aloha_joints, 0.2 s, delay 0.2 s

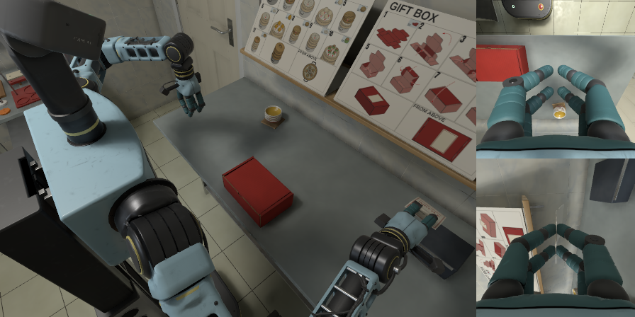R joints -15 58 13 110 39 -28 -157, 575 -445 1105, 94 -1 -34, -34 0 -94, 0, tips 18 -5 131, 19 7 131, -19 6 131, -19 -6 130. L joints 79 72 -73 129 92 -97 -33, 370 253 1107, 0 0 -100, -1 100 0, 5, tips 19 10 131, 19 -11 131, -19 -10 131, -19 11 131. Torso joints 812. Base. Camera 68 -475 1703, 36 56 -75, 80 -60 -6
[1.387, 1.264, -1.274, 2.259, 1.604, -1.701, -0.576, 0.05, 0.019, 0.010, 0.131, 0.019, -0.011, 0.131, -0.019, -0.010, 0.131, -0.019, 0.011, 0.131, -0.257, 1.020, 0.230, 1.917, 0.674, -0.496, -2.745, 0.00, 0.018, -0.005, 0.131, 0.019, 0.007, 0.131, -0.019, 0.006, 0.131, -0.019, -0.006, 0.130, 0.812, 0.000, 0.000, 0.000]

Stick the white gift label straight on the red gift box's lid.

[1.375, 1.202, -1.291, 2.229, 1.566, -1.678, -0.435, 0.05, 0.019, 0.010, 0.131, 0.019, -0.011, 0.131, -0.019, -0.011, 0.131, -0.019, 0.011, 0.131, -0.339, 0.754, 0.124, 2.210, 0.204, -0.662, -2.548, 0.00, 0.018, -0.001, 0.129, 0.019, -0.002, 0.126, -0.019, -0.001, 0.127, -0.019, -0.001, 0.128, 0.812, 0.000, 0.000, 0.000]
